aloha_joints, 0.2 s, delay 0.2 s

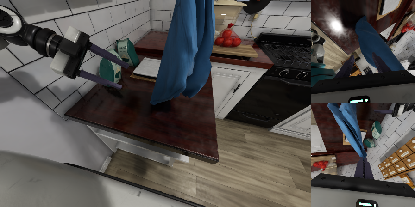R joints 138 8 -77 47 -75 88 -129, 535 13 1456, 59 44 -68, -16 89 44, 3. L joints -32 95 45 117 138 -57 -85, 419 211 1118, 28 -78 -55, 87 -4 50, 70. Torso joints 358. Base. Head 14 49. Camera 146 19 1324, 64 16 -75, 25 -97 0
[-0.555, 1.654, 0.782, 2.048, 2.417, -0.994, -1.479, 0.55, 2.416, 0.143, -1.345, 0.818, -1.301, 1.539, -2.251, 0.02, 0.358, 0.000, 0.000, 0.000, 0.249, 0.848]

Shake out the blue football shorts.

[-0.555, 1.653, 0.782, 2.049, 2.416, -0.995, -1.479, 0.55, 2.432, 0.130, -1.370, 0.803, -1.305, 1.535, -1.952, 0.03, 0.358, 0.000, 0.000, 0.000, 0.250, 0.846]
